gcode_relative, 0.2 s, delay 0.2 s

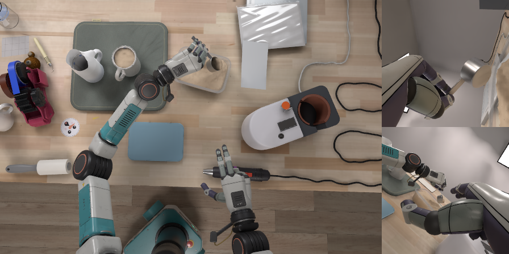R 449 168 1085, 27 42 -87, 46 73 50, 85, tips 82 26 99, 24 124 108, 4 129 114, -8 29 64, -16 31 56. L 674 492 1042, 87 23 -44, -48 59 -65, 0, tips 16 -42 121, 20 -55 121, 3 -51 122, -12 -48 118, -28 -50 106. Camera 407 261 1957, 7 8 -99, 73 -69 0

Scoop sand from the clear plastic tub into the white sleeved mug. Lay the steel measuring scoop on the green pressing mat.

T1 G91 G1 X-0.5 Y0.5 Z-0.2 A0.0 B0.0 C0.0 S85.4
T2 G91 G1 X-4.0 Y4.0 Z4.3 A-0.7 B0.0 C-0.5 S0.0
